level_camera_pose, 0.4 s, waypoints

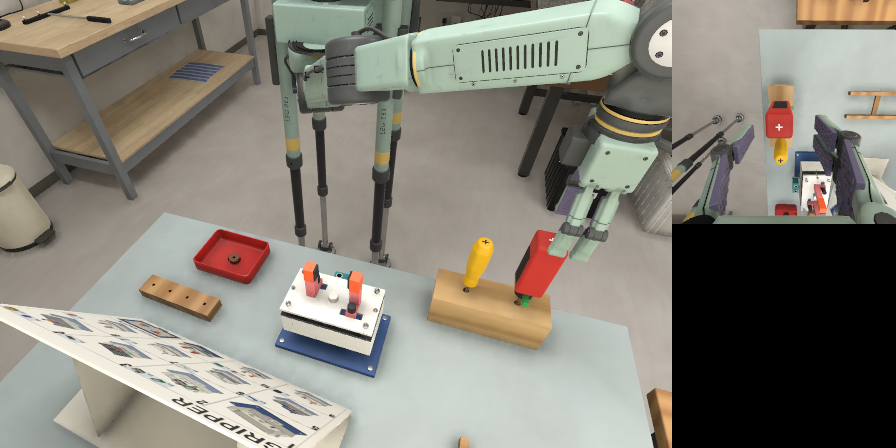R 304 367 371, 0 100 1, -32 0 -95, 75. Base. Camera 631, -1 70 72, 100 2 0
R576592343500600501468500405075 B500500500

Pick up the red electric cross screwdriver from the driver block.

R582592343500600500468500405075
